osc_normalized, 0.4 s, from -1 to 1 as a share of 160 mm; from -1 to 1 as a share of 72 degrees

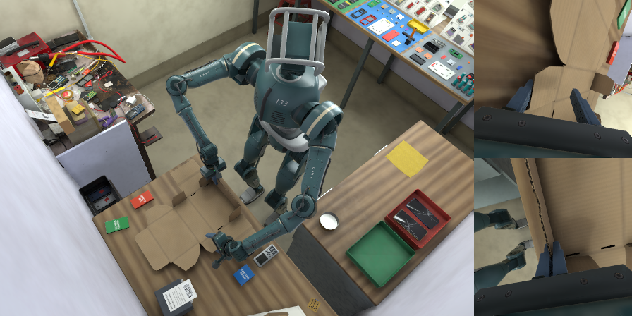R 389 -22 62, 2 23 -97, 100 -6 0, 2. L 584 187 48, 13 -64 -76, -4 -76 64, 65. Base. Camera 827 578 1503, -35 -38 -86, -75 66 2

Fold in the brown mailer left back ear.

[0.005, 0.032, -0.082, -0.076, 0.005, -0.002, 1.00, -0.002, -0.057, 0.019, 0.056, -0.002, 0.000, 0.10, 0.000, 0.000, 0.000]
